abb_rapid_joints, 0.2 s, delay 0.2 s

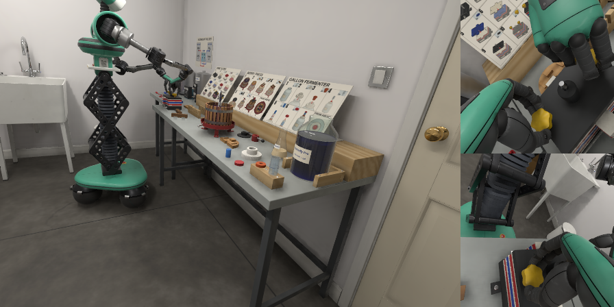R joints 63 18 -73 54 99 -92 -110, 461 -72 911, 1 0 -100, -78 62 0, 29, tips 13 20 124, 24 64 125, 5 64 125, -10 43 56, -22 41 51. L joints 21 26 -41 106 17 -69 26, 467 63 909, 1 -1 -100, -94 34 -1, 29, tips 17 -23 124, 24 -67 125, 6 -67 125, -10 -43 56, -22 -42 51. Torso joints 378. Base. Camera -156 -1998 1184, 50 79 -35, 86 -50 10
T_ROB_R: MoveAbsJ [63.0,18.2,-73.5,54.4,99.2,-91.8,-109.7], vmax, fine, tool0;
T_ROB_R: g_MoveTo 28.8;
T_ROB_R: Set_thumb [13.2,20.1,124.1];
T_ROB_R: Set_index [24.0,63.6,125.1];
T_ROB_R: Set_middle [5.1,64.2,125.3];
T_ROB_R: Set_ring [-9.9,43.0,56.1];
T_ROB_R: Set_little [-21.8,41.4,50.9];
T_ROB_L: MoveAbsJ [21.1,25.7,-40.8,105.6,17.4,-68.6,26.2], vmax, fine, tool0;
T_ROB_L: g_MoveTo 29.0;
T_ROB_L: Set_thumb [16.5,-23.1,124.4];
T_ROB_L: Set_index [24.1,-67.4,125.1];
T_ROB_L: Set_middle [6.1,-67.0,124.6];
T_ROB_L: Set_ring [-10.4,-43.2,55.7];
T_ROB_L: Set_little [-21.8,-41.6,51.1];
Set_torso [378.1];
Set_base [0.0,0.0,0.0];

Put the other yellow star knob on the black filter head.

T_ROB_R: MoveAbsJ [63.2,19.1,-73.1,56.3,99.3,-92.1,-108.7], vmax, fine, tool0;
T_ROB_R: g_MoveTo 14.0;
T_ROB_R: Set_thumb [18.2,49.2,116.1];
T_ROB_R: Set_index [21.1,46.9,119.2];
T_ROB_R: Set_middle [5.6,49.7,119.3];
T_ROB_R: Set_ring [-10.0,43.2,56.0];
T_ROB_R: Set_little [-21.4,41.4,50.8];
T_ROB_L: MoveAbsJ [21.3,25.8,-40.7,106.7,17.4,-69.8,26.4], vmax, fine, tool0;
T_ROB_L: g_MoveTo 14.3;
T_ROB_L: Set_thumb [17.5,-52.1,114.4];
T_ROB_L: Set_index [21.7,-52.0,120.4];
T_ROB_L: Set_middle [6.1,-55.9,120.6];
T_ROB_L: Set_ring [-10.6,-43.5,55.4];
T_ROB_L: Set_little [-21.3,-41.1,51.6];
